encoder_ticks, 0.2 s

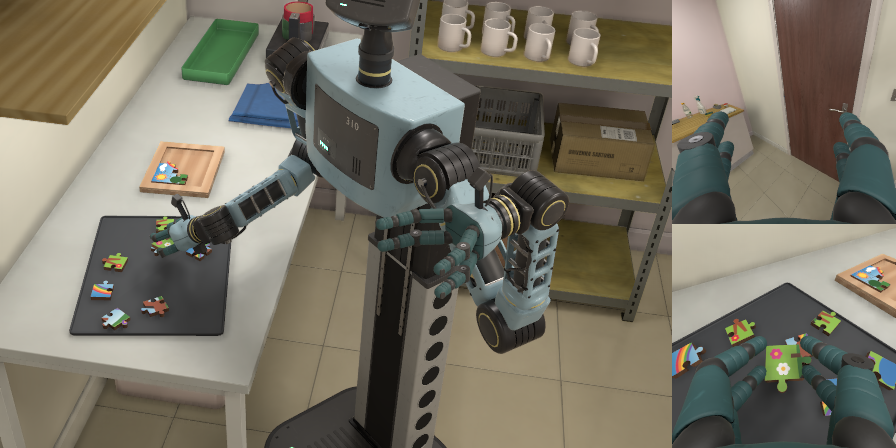R joints -25 7 -8 112 128 84 1, 321 -382 81, 20 -78 -59, -97 -25 0, 34, tips 19 -25 131, 19 25 131, -19 28 132, -19 -28 131. L joints 3 45 73 132 -97 85 -100, 362 471 626, 99 -8 -7, -9 -99 -12, 112, tips 19 66 131, 19 -66 131, -19 -66 131, -19 66 131. Torso joints 832. Base. Camera 1027 1136 1381, -50 -62 -60, -80 60 4
1761,2123,1952,3317,3505,3004,2063,34,19,-25,131,19,25,131,-19,28,132,-19,-28,131,2087,2556,2884,3549,946,3020,912,112,19,66,131,19,-66,131,-19,-66,131,-19,66,131,832,0,0,2048

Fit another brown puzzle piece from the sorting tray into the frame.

1761,2123,1952,3317,3506,3004,2063,34,19,-25,131,19,25,131,-19,14,128,-19,-14,128,2086,2556,2883,3550,945,3020,912,112,19,66,131,19,-66,131,-19,-66,131,-19,66,131,832,-6,-6,2047
